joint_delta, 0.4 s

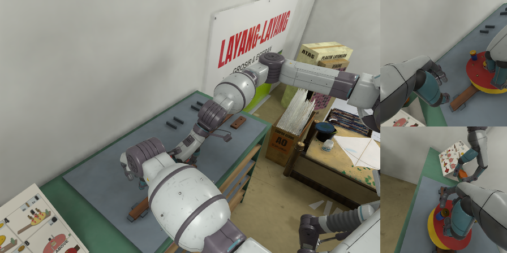R joints 114 16 -95 93 70 -51 28, 719 221 950, 0 0 -100, 56 83 0, 8, tips 11 37 133, 40 76 135, 9 55 88. L joints 107 61 -78 88 85 -57 0, 833 373 1002, -1 0 -100, -89 45 1, 34, tips 21 -31 153, 34 -85 154, 9 -86 154. Torso joints 442. Base. Camera 499 808 1677, 27 -73 -63, -92 -39 7

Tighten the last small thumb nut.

R500500500500500500500492t506510499i496490497m500500500 L500500500500500500500499t500500500m500500500 B500500500
